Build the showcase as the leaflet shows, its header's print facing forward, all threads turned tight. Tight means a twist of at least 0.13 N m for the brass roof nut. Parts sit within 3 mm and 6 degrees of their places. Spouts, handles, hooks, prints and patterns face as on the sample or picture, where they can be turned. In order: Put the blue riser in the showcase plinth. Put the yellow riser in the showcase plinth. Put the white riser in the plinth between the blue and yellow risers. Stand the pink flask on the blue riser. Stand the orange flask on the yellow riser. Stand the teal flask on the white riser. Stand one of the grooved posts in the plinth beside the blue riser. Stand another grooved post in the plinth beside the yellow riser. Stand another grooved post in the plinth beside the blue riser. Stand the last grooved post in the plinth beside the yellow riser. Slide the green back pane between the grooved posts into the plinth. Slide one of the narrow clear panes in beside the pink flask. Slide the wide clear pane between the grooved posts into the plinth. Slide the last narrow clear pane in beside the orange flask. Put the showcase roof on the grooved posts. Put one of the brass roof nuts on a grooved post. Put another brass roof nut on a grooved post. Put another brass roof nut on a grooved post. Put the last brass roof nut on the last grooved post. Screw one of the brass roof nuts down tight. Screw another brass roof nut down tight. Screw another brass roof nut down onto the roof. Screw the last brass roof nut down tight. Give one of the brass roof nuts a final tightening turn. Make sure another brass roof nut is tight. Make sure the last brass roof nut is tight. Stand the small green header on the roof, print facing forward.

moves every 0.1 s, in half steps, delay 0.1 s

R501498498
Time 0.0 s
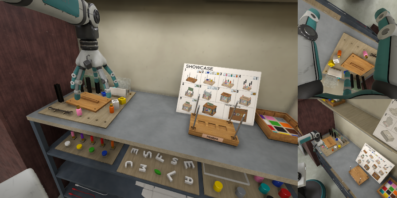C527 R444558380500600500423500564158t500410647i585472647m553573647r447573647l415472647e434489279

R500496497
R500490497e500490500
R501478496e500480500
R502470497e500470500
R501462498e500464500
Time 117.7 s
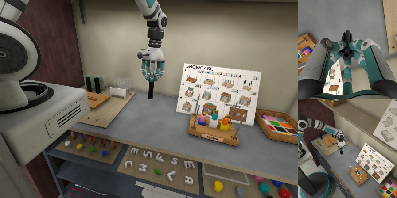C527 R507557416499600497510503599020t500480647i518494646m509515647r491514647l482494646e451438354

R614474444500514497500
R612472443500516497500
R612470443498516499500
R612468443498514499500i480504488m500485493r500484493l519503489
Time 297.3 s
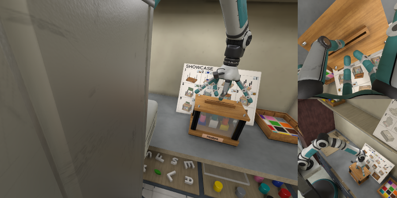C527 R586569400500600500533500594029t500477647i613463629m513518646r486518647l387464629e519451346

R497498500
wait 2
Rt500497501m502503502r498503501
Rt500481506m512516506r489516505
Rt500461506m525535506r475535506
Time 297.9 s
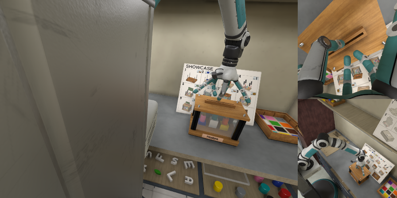C527 R586570400500600500533500594030t500476647i613463629m514519647r486519647l387464629e519451346

Rt500449501m529540502r472539502
Rt500451494m528539495r472538495
Rt500470493m519526493r481526493
Rm510514495
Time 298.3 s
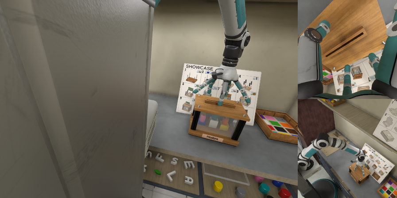C527 R586570400500600500533500594130t500424651i613463629m543559652r458558652l387464629e519451346

hold
hold
hold
hold
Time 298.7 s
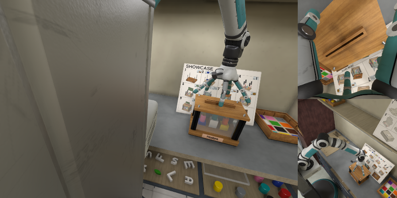C527 R586570400500600500533500594158t500410646i613463629m553572647r447573647l387464629e519451346

R500484497t500508501m498498500r502497500
R496470502t500512501m496495500r504494500
R480464520t500513500m495493499r506492500
R461470544500502500500t500509499m494492499r506492499
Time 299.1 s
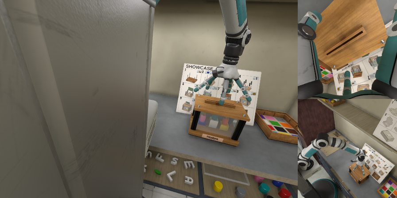C527 R586568400500600500533500594158t500414647i613463629m551571647r448571647l387464629e518450346

R444494568t500506499m494492499r506492499
R432520584499504502500t500504500m494492500r506492500
R432528584499504502500t500504500m494491500r506492500
R441522576500504500500t500505500m494491500r507491500
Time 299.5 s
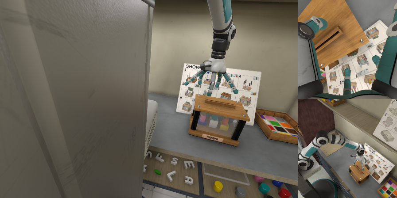C527 R575566414500600500535500594130t500427646i613463629m543559646r457559646l387464629e514451352

R457514553t500506500m493491500r507490500
R473508530t500507500m493491500r507490500
R489502512t500508500m493490500r507491500
Rt500508500m493490500r507491500
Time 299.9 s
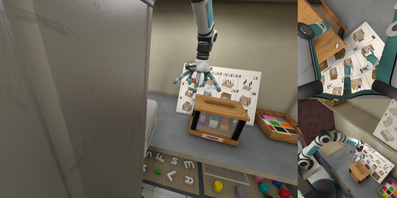C527 R565570427500600499536501593107t500434646i613463629m535549647r465548646l387464629e511454358

Rt500508500m493490500r507491500
Rt500508500m493490497r507490497
Rt500509500m493490493r507490493
Rt500510500m494491490r506491490
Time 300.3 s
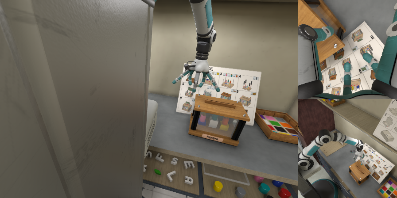C527 R565570427500600500536501593082t500444646i613463629m527537646r473537646l387464629e511454359

Rt500510498m494492489r506492489
R501498496t500511494m494492492r506492492
Rt500511491m494492496r506492496
Rt500511489m494491499r506491499
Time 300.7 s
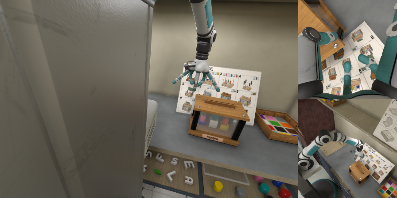C527 R565570427500600500536500593058t500455645i613463629m520527635r480527635l387464629e511454359

Rt500510492m497496500r503496500
Rt500510495m497496500r503496500
Rt500508498m497497500r503496500
Rt500506500 B500504500
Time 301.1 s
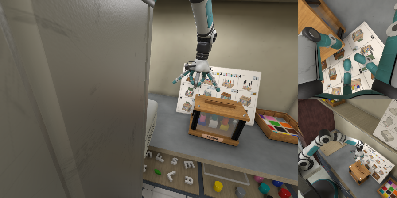C527 R565570427500600500536500593034t500471633i613463629m514519633r486519633l387464629e511454359

Rt500505500 B500517499
R497498500t500505500 B501533498
Rt500502498i499500501m499498498r501498498l501500501 B501545497
R489496502t500501500i499500500m500499500r500500499l500499500 B501549497
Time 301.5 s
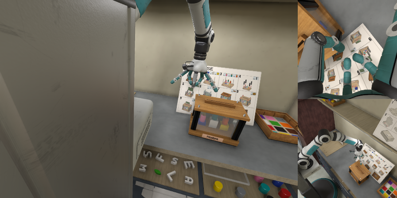C527 R560570428499600500537501593024t500478633i613463629m511516633r489515633l387464629e505454360

Rt500501500i500499500r500501500 B501544498
Ri501500499r499501501 B501531499
B501513499
Rt500501500l500501500
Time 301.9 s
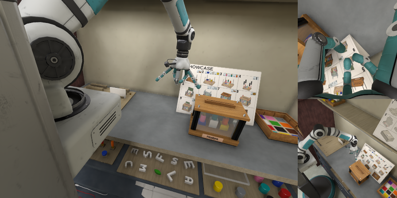C527 R540569434500600499537500593022t500480632i613463628m511515633r489515632l387463629e487454365

hold
hold
Ri503499497
hold
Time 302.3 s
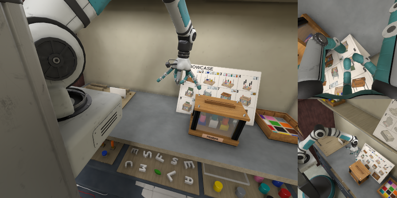C527 R543570433500600500537501593022t500481632i611464631m511515633r489515633l388464629e487454365

hold
hold
hold
R493502507
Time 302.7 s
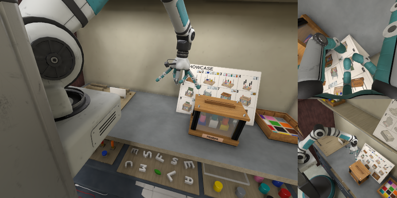C527 R541570434500600500537500593022t500481632i612464630m511515633r489515633l387464629e487454365

R480506520500500497500
R464516540499502492500
R450524560498504489500
R436530575499504487500
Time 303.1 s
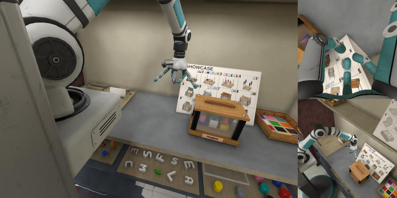C527 R538572438503600499538500593022t500481632i612464630m511515633r489515633l387464629e485455368

R431532583499502487500
R427534585499502487500
R427534585500504486500
R427534585500504486500
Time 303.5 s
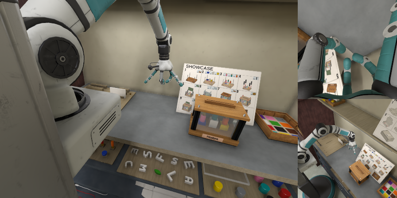C527 R523579456512599497540498592022t500481632i612464630m511515633r489515633l387464629e478463379

R428534586499504487500
R428536586498502486500
R429536582500502486500
R435532574502502487500
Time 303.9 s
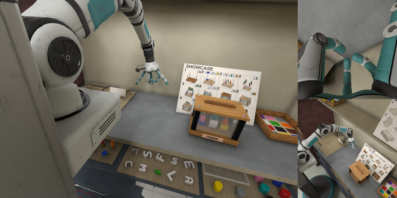C527 R509586473521598496542495590022t500481632i612464630m511515633r488515633l387464629e469477392

R447528563501502488500
R466526540500502493500
R484522518
R495510504
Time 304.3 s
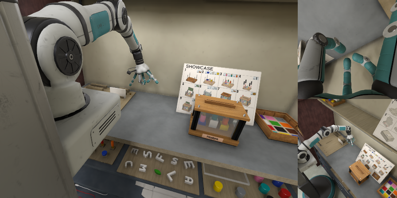C527 R496594489530595495543491590022t500481632i612464630m511515633r489515633l387464629e461494400

R500502497
hold
hold
hold
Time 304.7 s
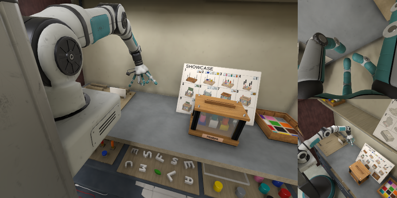C527 R495596490530595495543491590022t500481632i612464630m511515633r489515633l387464629e461496400

hold
R502496497
R505496496
hold
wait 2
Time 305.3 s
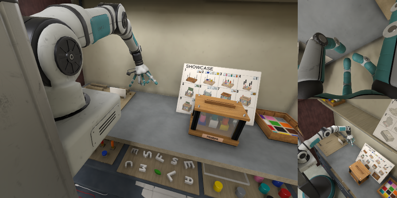C527 R495596490530595495543491590022t500481632i612464630m511515633r489515633l387464629e461496400

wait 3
R500514497
R501530498
R501548498
R501556498
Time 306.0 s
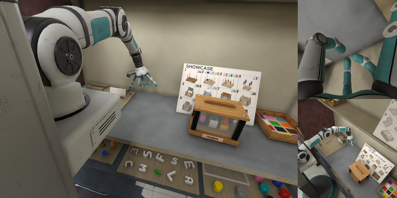C527 R495600490530595495543491590022t500481632i612464630m511515633r488515633l387464629e461499401

R500546497
R500528497
R501516498
R502516497
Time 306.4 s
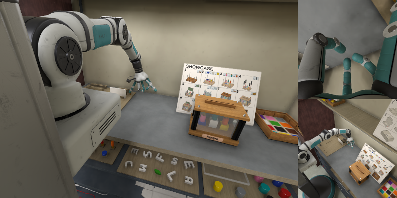C527 R495609491530595495543491590022t500481632i612464630m511515633r489515633l387464629e461506402

R502508497
hold
R501502491
R499500487
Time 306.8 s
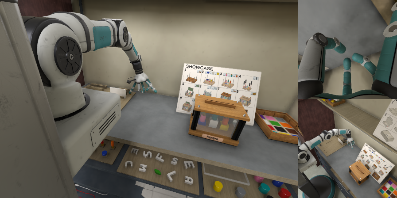C527 R495611490530595495543491590022t500481632i613463629m511515633r489515633l387464629e461508402

R497500476
R496500468500500497500i501499499
R496500458
R495500452i501499499
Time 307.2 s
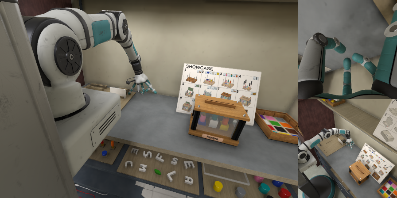C527 R494611486530595496544491590022t500481632i614464628m511515633r489515633l387464629e461502401

R494498447i500499499
R495498442i499499500
R493498441
R490500441i498499501
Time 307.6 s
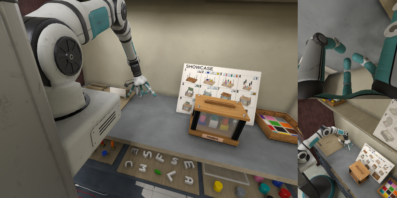C527 R493611474530595496544490590022t500481632i614463628m511515633r489515633l387464629e461489398

R489500443
R488498445i503499497
R488496447i504499496
R489496450i504500496
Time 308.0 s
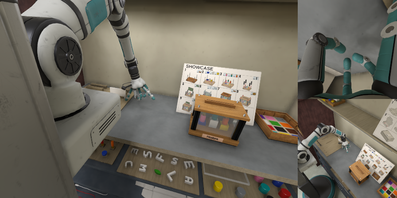C527 R490611462531595495543490590022t500481632i610464632m511515633r488515633l387464629e460479395

R490498459i504499496
R493498468
R496498478i504499496
R498498486
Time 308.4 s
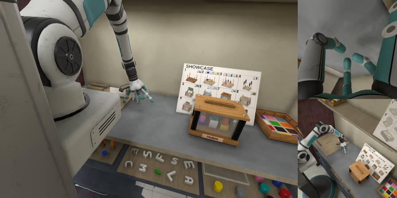C527 R488611455531595495543490590022t500481632i611464631m511515633r488515633l387464629e459474392

R500498493
hold
hold
hold
R500484497
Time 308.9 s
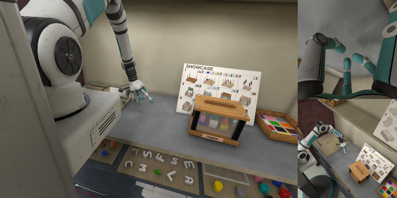C527 R488611454531595495543491590022t500481632i611464631m511515633r489515633l387464629e459473392

R494470498499496502500
R468468499496476512500
R441476500491454523500
R423486504490440527500
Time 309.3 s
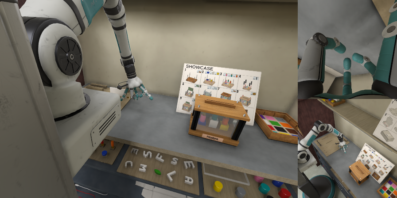C527 R485607454528596496537493593022t500481632i611464631m511515633r488515633l387464629e458469390

R415496508493434530500
R419502513496434529500
R428508518499440526500
R455518512500462517500
